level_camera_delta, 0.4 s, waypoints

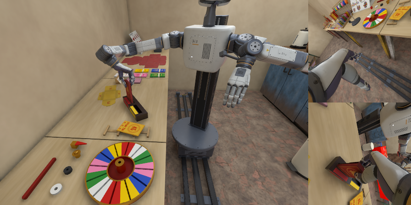R -177 388 817, 13 91 -38, 86 8 50, 10, tips 16 33 124, 21 59 125, 5 58 125, -12 56 121, -28 56 110. L 334 354 574, -1 100 0, 58 0 82, 96, tips 15 12 123, 21 -104 125, 4 -106 125, -12 -107 121, -28 -103 103. Base. Camera 525, -2 54 84, 100 4 0

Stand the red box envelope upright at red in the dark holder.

R504515493504500508490t500516495i499491497m500496498r501498499l500501500 L500500500t500500500i500498500m500500500l500497499 B500500500
